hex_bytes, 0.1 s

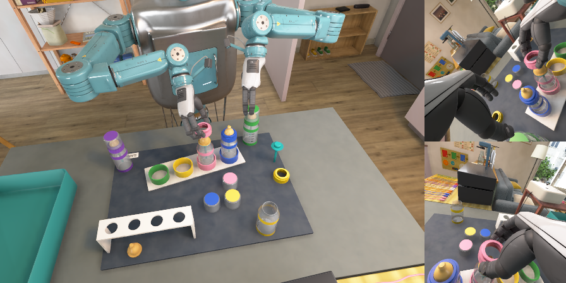R -54 543 580, 44 89 -12, -26 0 -96, 45, tips 15 16 124, 21 75 125, 4 77 125. L 86 504 644, 0 100 0, 9 0 100, 63, tips 15 -8 125, 21 -86 126, 4 -86 125. Base. Camera 734, -3 72 69, 100 5 0

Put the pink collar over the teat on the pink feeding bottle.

7D27FE85C800800800AF3800800800800800800800800800800800800800800800582800800800800800800800800800800800800
